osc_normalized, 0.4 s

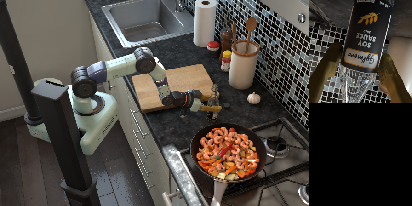R 377 -380 82, 59 -69 -42, 76 64 1, 51. Camera -687 -645 1081, 66 33 -67, 41 -91 -5

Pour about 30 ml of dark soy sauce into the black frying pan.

[0.000, 0.000, 0.000, 0.000, 0.000, 0.000, 0.38]
